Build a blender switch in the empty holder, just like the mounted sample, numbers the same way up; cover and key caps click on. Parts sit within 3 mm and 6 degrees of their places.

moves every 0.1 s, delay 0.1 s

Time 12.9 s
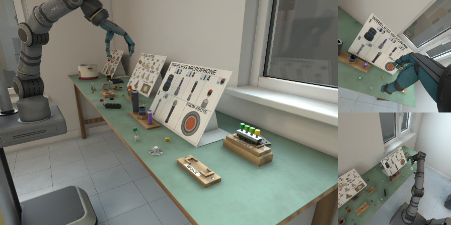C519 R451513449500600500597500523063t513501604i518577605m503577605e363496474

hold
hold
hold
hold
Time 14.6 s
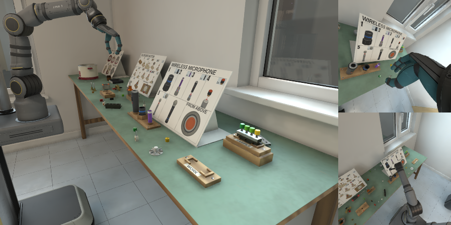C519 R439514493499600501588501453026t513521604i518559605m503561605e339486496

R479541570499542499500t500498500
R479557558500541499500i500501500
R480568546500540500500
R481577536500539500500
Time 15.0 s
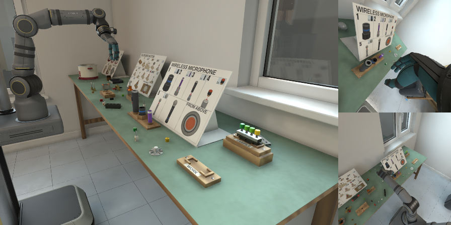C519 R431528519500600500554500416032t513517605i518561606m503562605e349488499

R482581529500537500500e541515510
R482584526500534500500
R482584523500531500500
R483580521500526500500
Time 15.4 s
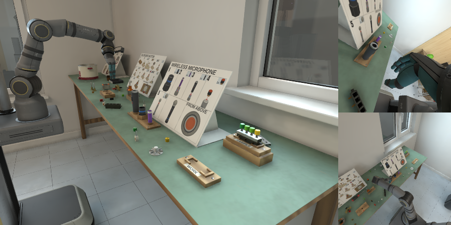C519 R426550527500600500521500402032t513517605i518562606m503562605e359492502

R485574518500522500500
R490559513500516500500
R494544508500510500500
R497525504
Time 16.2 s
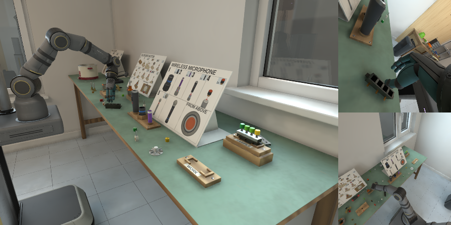C519 R420581535500600500491500400032t513517605i518562606m503562605e372501509

hold
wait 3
R498495509501501500500
R497493517501502500500e504505504
R496498519
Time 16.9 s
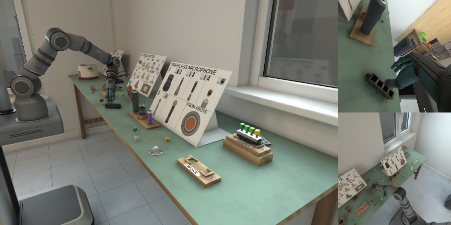C519 R420580535500600500491500400032t513517605i518562606m503562605e372501509

R497506515
R499508508500501500500
hold
hold
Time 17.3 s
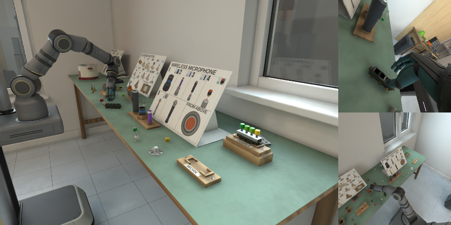C519 R419581540500600500489500401032t513517605i518562606m503562605e374503511

hold
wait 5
R500509499
R500518499t500504500i500496500m500497500
R500523499t500506500i500494500m500495500
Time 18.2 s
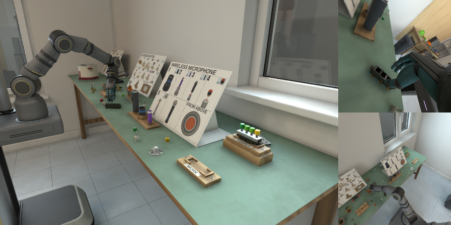C519 R419582541500600501489501401032t513517605i518562606m503562605e374503511

R500521500m500495500
R500514500t500505500i500494500m500495500
Rt500505500i500494500m500495500
Ri500494500m500495500
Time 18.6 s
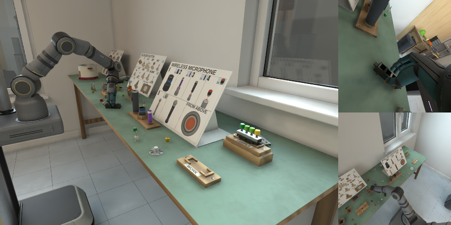C519 R419589541500600500489500401019t513523605i518555606m503556605e376506512

Ri500497500m500495500
Rt500502499i500497499m500499499
Rt501509498i500493498m500498499
Rt501517495i499489496m500496498
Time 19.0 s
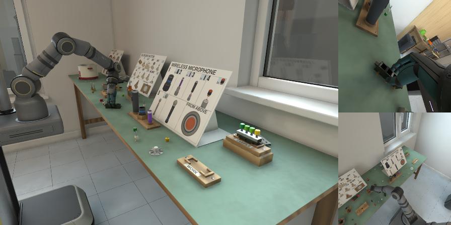C519 R419589541500600500489500401016t513524605i518552606m503553605e376506512

Rt502521493i499487495m500494498
Ri499487495
Rt502520493i499486495m500493498
R501493498500499500500
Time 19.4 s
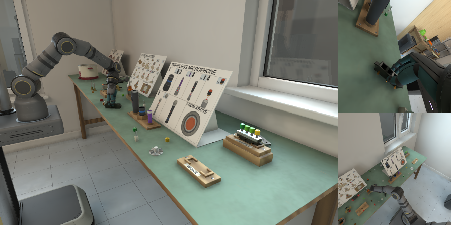C519 R419589541500600500489500401014t513526605i518552606m503552605e376506512

R501481497500498500500
R504466488501493500500
R508453474502485501500
R514445459503475502500
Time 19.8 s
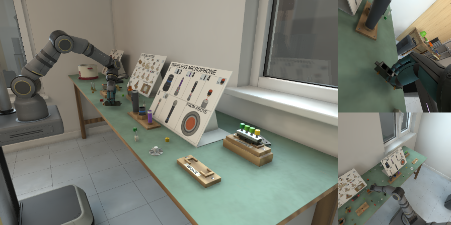C519 R420581538500600501495501400014t513525605i517551606m503552606e372501509

R517441447504466503500
R519441441505459503500
R519441439505453504500
R519442440504450505500
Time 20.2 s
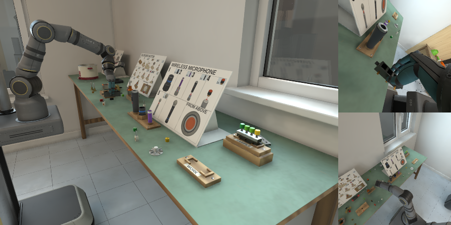C519 R426563521495600506535508407014t513525605i517551606m503552606e355490499

R518445443503449505500
R517451450502454505500
R514460459501461504500
R510471472500472503500
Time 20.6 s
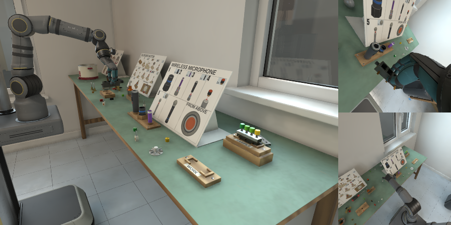C519 R430548506487599506572513432014t513525605i517551606m503552606e342487497

R506483484
hold
hold
hold
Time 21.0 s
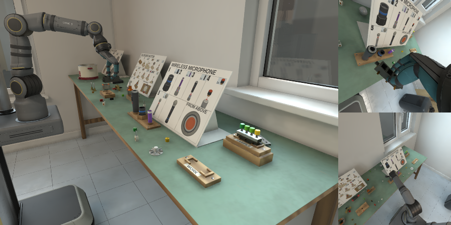C519 R432542500484599503584515447014t513525605i517551606m503552606e339486496

hold
hold
B500495500
B500487500
B500476500
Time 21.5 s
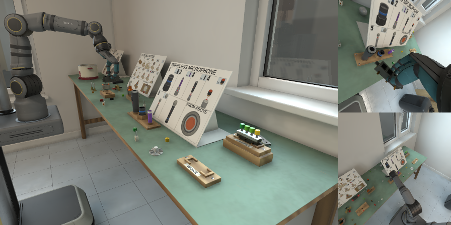C519 R432542500484599502584514447014t513525605i517551606m503552606e339486496

B499466500
B499457500
B499449500
B499442500
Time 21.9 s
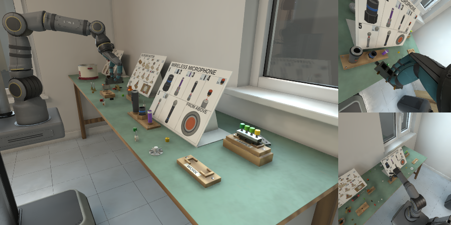C519 R440542487484599503584515447014t513525605i517551606m503552606e346486485

B499436500
B499432500
B499429500
B499427500
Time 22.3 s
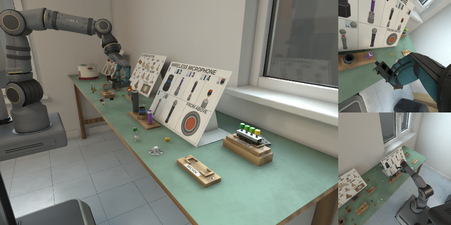C519 R455542461484599503584515447014t513525605i517551606m503552606e362486457

B499426500
B499427500
B499430500
B499435500
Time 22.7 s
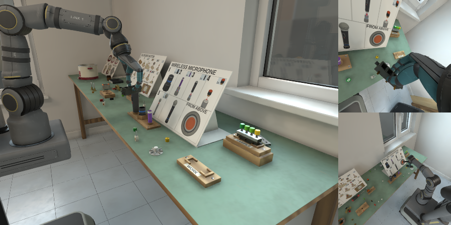C519 R469542438484599503584515447014t513525605i517551606m503552606e374486438

B499440500
B499447500
B499455500
B500464500
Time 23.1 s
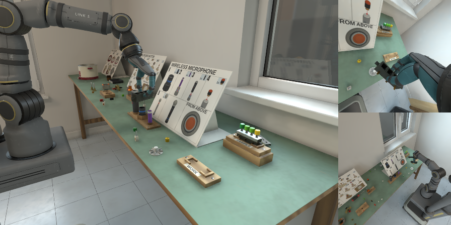C519 R482542416484599503584515447014t513525605i517551606m503552606e389486413

B500473500
R500500501t501520493m501493497 B500483500
hold
hold
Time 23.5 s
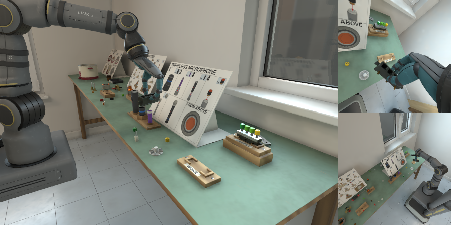C519 R486542409484599503584515447014t512525605i517551606m503552606e393486406

hold
hold
hold
hold
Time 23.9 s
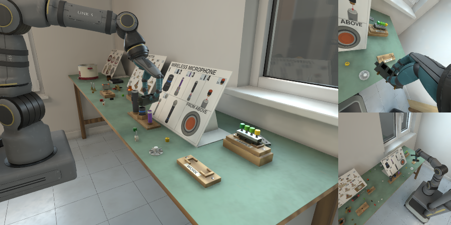C519 R486542410484599503584515447014t512525605i517551606m503552606e393486406

R508506496500493501500
R516514491500484502500
R529525483501472504500
R539534477501463506500
R548541472500455507500
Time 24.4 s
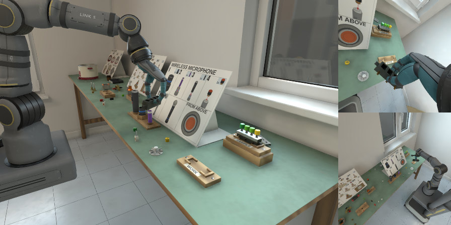C519 R489546408482598500590517459014t512525605i517551606m504552606e396487405

R554546468499452507500
R557550466498451506500
R558551465498454505500
R554551467498460503500
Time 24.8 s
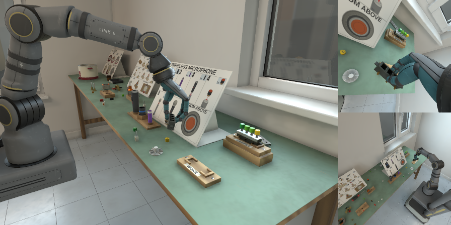C519 R507561397476596487596526512014t512525605i517551606m504552606e420496394

R547548471498467502500
R533542479498477501500
R520533487499486501500
R509521494
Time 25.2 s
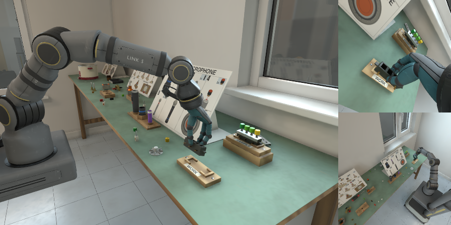C519 R521576388479595477585529543014t512525605i517551606m504552606e434510387

hold
hold
hold
hold
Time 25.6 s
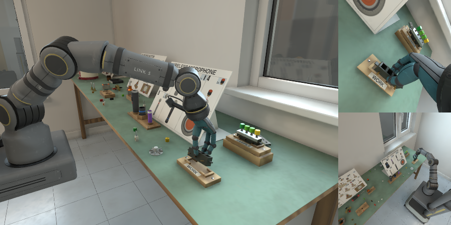C519 R523580387479595476584530546014t512525605i517551606m504552606e436512386

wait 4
R500501500500500499500
R501504500
R501506500500500498500
R501507501500501498500
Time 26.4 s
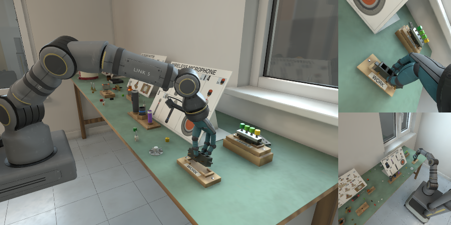C519 R523580387480595477584529546014t512525605i517551606m504552606e435512386

R500507501
R500507501
R500506501501500500500
R500505501
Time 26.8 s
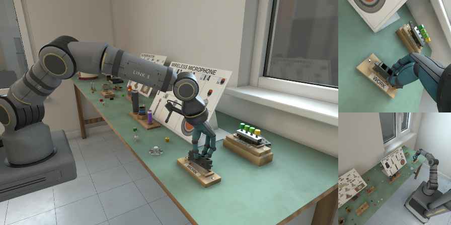C519 R523583387481595477585528546014t512525605i517551606m504552606e435512386

R500503501503500501500
R500502501505500502500
R500502500507500504500t503520493i500487496m500493496
R501503499508500505500
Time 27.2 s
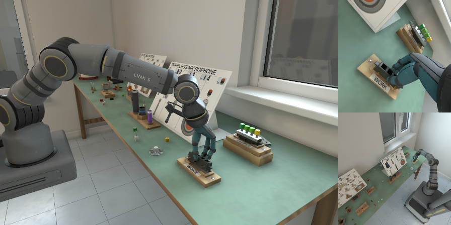C519 R523584388479596481584527547014t512525605i517551606m503552605e436513385

R501503499507500504500
R502502499
R501500500504500497500e497501491
R500499500504500492500
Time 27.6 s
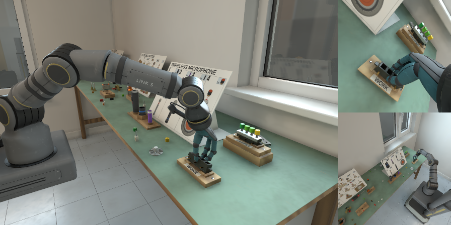C519 R523585387476596487583527549014t513525605i518551606m503552605e438516383

R498499499507500486500
R496500498510500482500
R495501497510500482500
R496502497509500485500
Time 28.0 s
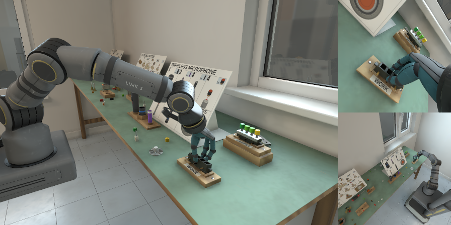C519 R523585387493600496586508550014t513525605i518551606m503552605e431512376

R497502498506500490500
R498503499
R499503500
hold
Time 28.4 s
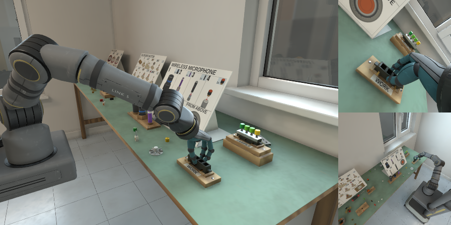C519 R522586386501600501586498550014t513525605i518551606m503552605e427512372

hold
R500501500t502519493i499488495m500494498
Rt501510497i500494498m500497499
Rt500499500i500501500m501500500
Rm500501500
Rt500498500i500502500m500502500
Rt500498500i500502500m500502500
Rt500497500i500503500m500503500
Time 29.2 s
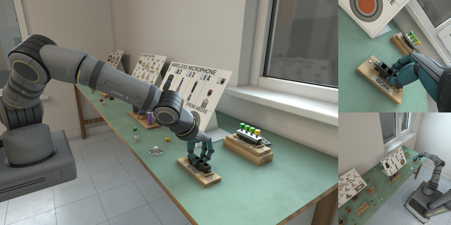C519 R522586386501600501586498550018t513523605i518553606m503554605e427512372

Rt500495500i500508500m500506500
Rt500496500i500506499m500505500
Rt500498500
hold
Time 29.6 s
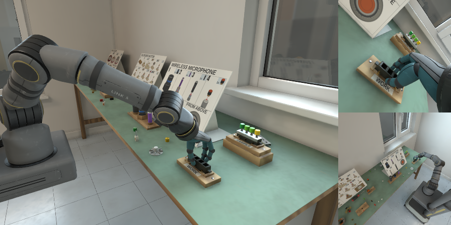C519 R522586386501600501586498550027t512519605i518559606m503559605e427512372

hold
hold
R500494500i500499500
R500485500
R500475500
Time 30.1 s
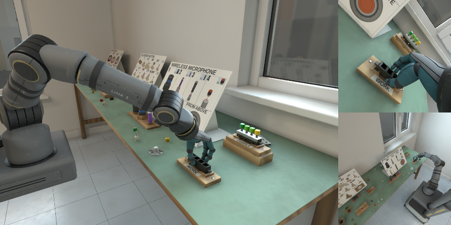C519 R522585386501600501586498550029t512519605i518560605m503560605e427512372

R500470501
R500474501
hold
hold
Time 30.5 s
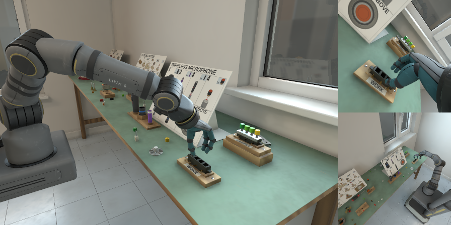C519 R522577386501600501586498550028t512519605i518559605m503560605e425508374

hold
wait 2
Rt500499500i499502501m500499500
Rt500493501i498510502m500491495
Rt500482501i497520501m501482481
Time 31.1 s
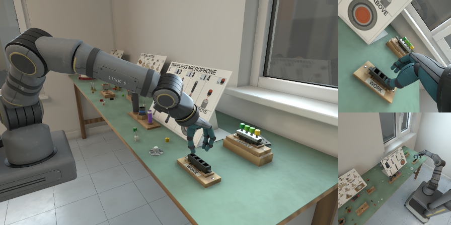C519 R522576386501600501586498550030t512517605i517562606m503558604e425508374

Rt500475499i496525498m502479466
Rt500477498i496520497m501486465
Rm501495476
Rm501498491
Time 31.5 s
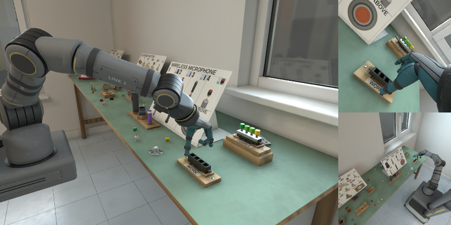C519 R522576386501600501586498550057t512492604i513588604m505537566e425508374

Rm500500496
Rt500501500m500500498
R502495507t500511501i500495501
R503488518500499500500t500517501i500489501
R505478534500498500500t500516501i500488501
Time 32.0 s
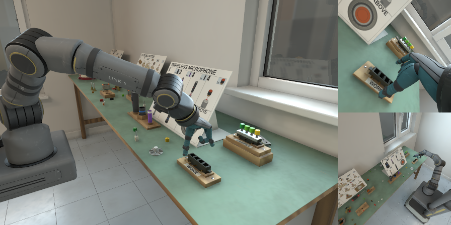C519 R522576387501600501586498550057t512493604i513588604m505537563e425508374

R507468550500496500500t500514500i500487500
R507461563500495499500t500513500i500487500
R506457572500494499500t500513500i500487500
R500458577500493499500t500511500i500488500
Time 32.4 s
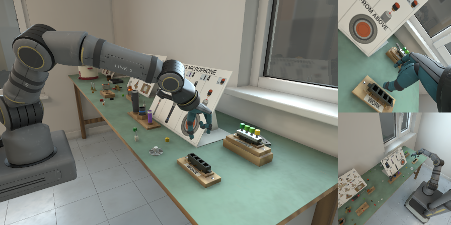C519 R524568400501600501585498553030t512511604i513571605m505537562e426505380

R493462580500492500500t500508500i500488500
R484469581500492500500t500502500i500493500
R475476581500491500500t501503499i501494499m500500499
R466483580501491499500t500501500i500498500m500500501
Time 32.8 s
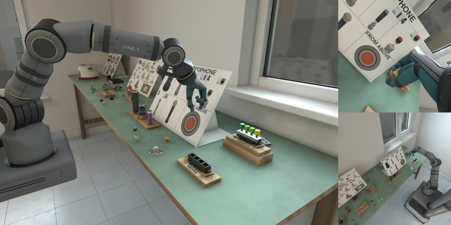C519 R522554428502600501579498561013t512522604i513557605m505537562e425500393

R458490578501491499500t500503500i500496500m500500501
R453495576501490500500
R450498574501490500500t500504499i500496499m500500499e481487518
R449500573500489500500t501511497i501489497m500500497e484489517
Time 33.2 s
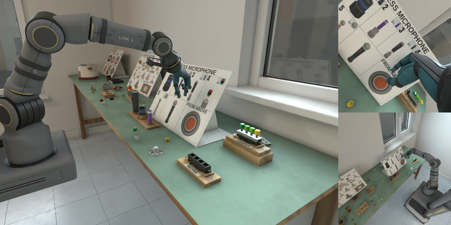C519 R511551449503600502574497567009t513524604i513554605m505536563e420496398

R449500573501489500500t500501500i500498500m500500499
R448500573501489500500t501506499i501494499m500500499
R448500573501489500500t499495502i499506502m500500502
R448500573501489500500
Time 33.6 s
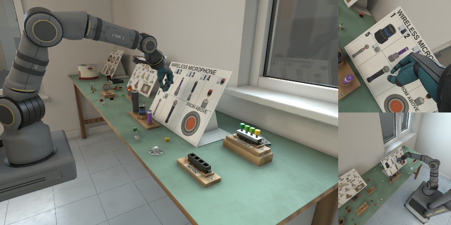C519 R492551475503600503564496576000t513530603i514548604m505536561e415492406

R448500573501489500500t500496501i499505501m500500501
R448500573501489500500
R448500572501489499500
R449501572501490499500
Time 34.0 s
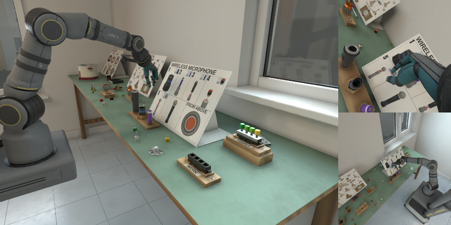C519 R476551499502600504555496584006t513526604i513552605m505537562e415493414

R448501572501490499500
R447502572501490500500
R445504570501490500500
R441508565501490500500
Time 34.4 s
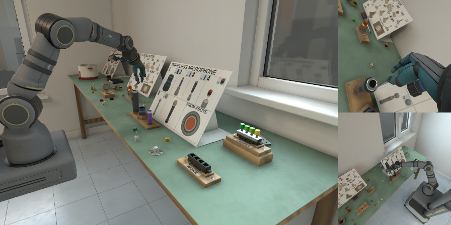C519 R459552521503600504545495589006t513526604i513552605m505537562e416497426

R437514560501491500500e496517538
R433520552501491499500e491515535
R429526544501492500500
R426532535501492500500
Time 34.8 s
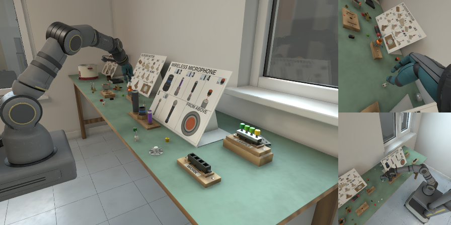C519 R439556540502600505536495593006t513526604i513552605m505537562e414502438

R425536528501493500500
R428539522501493500500
R433540518501494500500
R447537513
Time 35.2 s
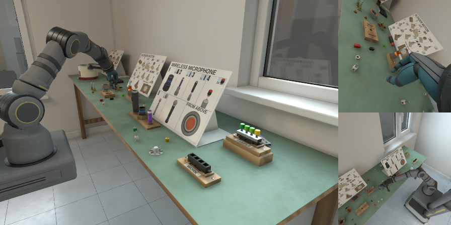C519 R418566549502600505529494595006t513526604i513552605m505537562e408504444

R464533508501497500500
R480524504
hold
hold
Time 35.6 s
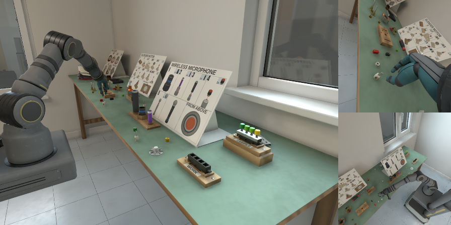C519 R404577552502600506525494597006t513526604i513552605m505537562e403507449

R500501499
R501500499
hold
hold
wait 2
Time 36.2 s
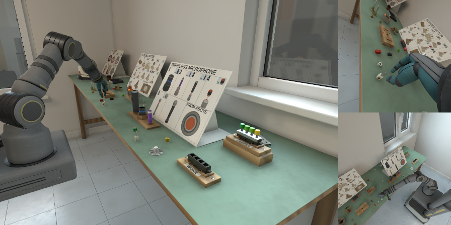C519 R403579552502600506525493597006t513526604i513552605m505537562e402507450

hold
hold
R501499499
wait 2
R501500499
R499506502500499500500
R497513505500497500500t500502500i500498500
R496518506t500505500i501496500
R498517504
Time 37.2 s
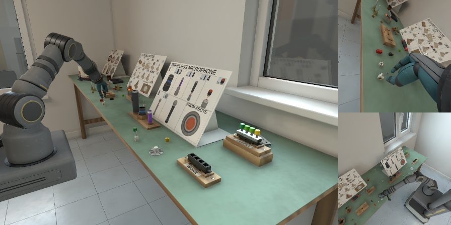C519 R402581553502600506524493597005t513527604i513552605m505537562e402508450

R499512501t500504500i501496500
Rt500504500i500496500
Rt500504500i500496500
Rt499504500i500495500
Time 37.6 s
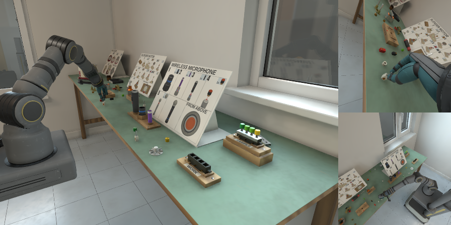C519 R402585554502600506523493597000t513532604i514547606m505536562e402510452

Rt500501500i500498500
Rt500504498i501495498m500500499
Rt501505498i501494497m500500497
Rt501508498i501492498
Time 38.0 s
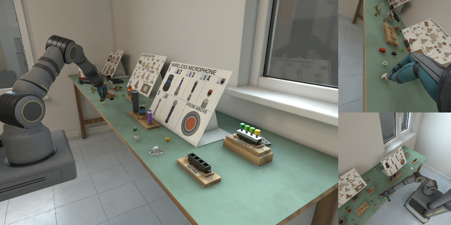C519 R402585554502600506523493597000t513533604i514545605m505537561e402510452

Ri501493498m500500497
Rm500500497
R502493498
R503482496
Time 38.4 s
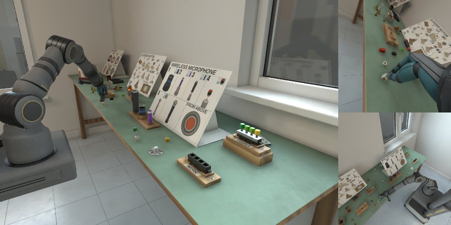C519 R402585554502600506523493597000t513532605i514544606m505537558e402510452

R511472485501501500500i501496498m500500498
R522466469501503500500
R534466452500505500500
R542469441500507500500
